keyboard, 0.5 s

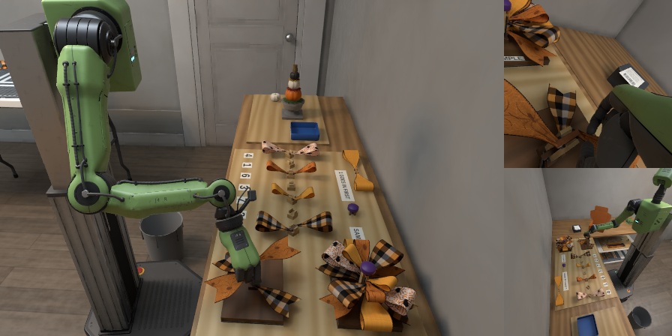R -14 691 583, -1 100 3, 47 3 -88, 5, tips 17 32 106, 18 60 109, 6 44 67, -10 41 60. Base. Camera 1593, 0 54 84, 100 0 0

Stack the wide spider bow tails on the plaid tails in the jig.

> f44 x5
